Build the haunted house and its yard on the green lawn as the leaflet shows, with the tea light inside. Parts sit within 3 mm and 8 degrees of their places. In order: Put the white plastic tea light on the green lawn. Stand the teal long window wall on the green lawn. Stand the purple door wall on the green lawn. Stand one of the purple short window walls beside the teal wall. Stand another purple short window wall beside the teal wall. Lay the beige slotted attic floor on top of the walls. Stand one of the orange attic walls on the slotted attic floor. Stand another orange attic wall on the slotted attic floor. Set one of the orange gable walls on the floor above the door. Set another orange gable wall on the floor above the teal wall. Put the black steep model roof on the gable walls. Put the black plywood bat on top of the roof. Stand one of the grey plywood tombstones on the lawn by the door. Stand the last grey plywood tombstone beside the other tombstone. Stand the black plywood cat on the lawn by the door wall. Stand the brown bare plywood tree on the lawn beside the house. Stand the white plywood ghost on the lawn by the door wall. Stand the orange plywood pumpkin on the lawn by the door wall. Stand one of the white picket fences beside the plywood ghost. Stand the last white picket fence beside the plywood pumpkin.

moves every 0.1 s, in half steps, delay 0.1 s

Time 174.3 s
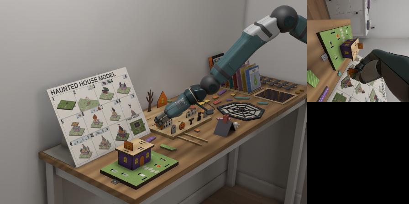C521 R511675655443572539439495421000t515539624i520553626m505553626e621576673

R436502407498490501500
R446502422498492501500
R460504440499494503500
R475510461499496503500
R485514476
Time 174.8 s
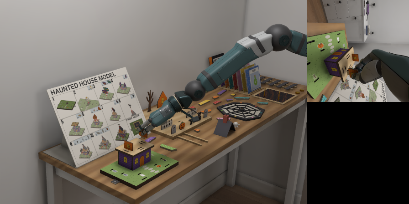C521 R497676636440572534445494417000t515539624i520553626m505553626e615591665

R494514489
R500508496
R502504499
hold
R500500500500500500500
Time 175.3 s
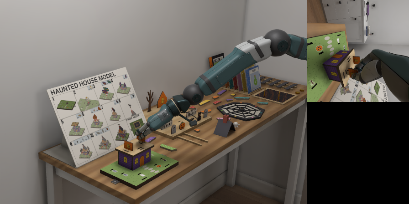C521 R496679634439572534446493416000t515539624i520553626m505553626e614596664

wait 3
R500502500
R500504500501500497500
R500506500
R500508500501500497500
R500508500
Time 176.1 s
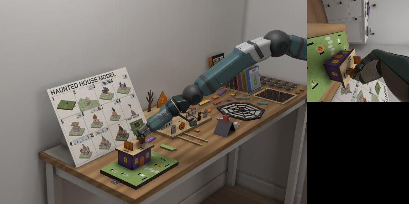C521 R496679634440572534446494416000t515539624i520553626m505553626e614596664

R500508500
R500508500
R500508500
R500506500
hold
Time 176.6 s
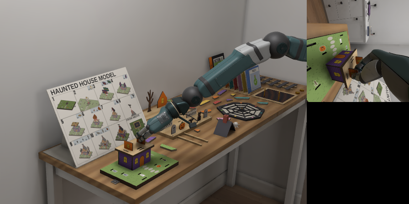C521 R496682634440573534446494416000t515539624i520553626m505553626e614598663

hold
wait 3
Rt501507498i500496498m500498499
Rt500502500i500499500m500499500
Rt500498500i500502500m500501500
Rt500496500i500503500m500504500
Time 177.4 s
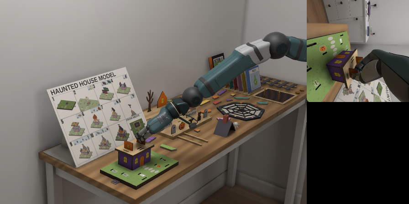C521 R496682634440573534446494416001t514538625i520554626m504554626e613598663

Rt500494500i500507500m500508500
Rt501494500i500507500m500507500
Rt501497500i500504500
R500498500
R500492500t500501500
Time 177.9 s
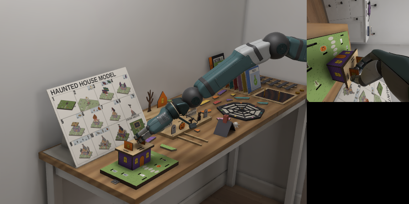C521 R496682634440573534446494416015t515532625i520561626m504562626e613598663

R500476500i501500500
R501460502
R501454502
R500456500
R500470500
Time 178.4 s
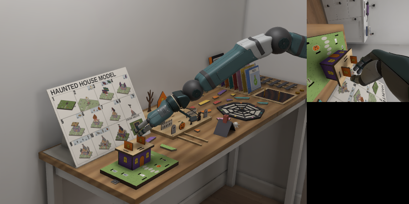C521 R496674634440573534446494416014t515532625i521561626m504562626e615594664

R500480500
hold
hold
hold
hold
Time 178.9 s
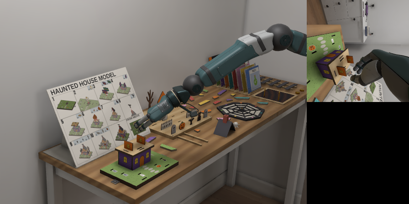C521 R496671634440573534446494416014t515532625i521561626m504562626e616591664

R513498520496506497500
R527498542492512493500
R543496563485520490500
R554498575482524487500
R556498583482526487500
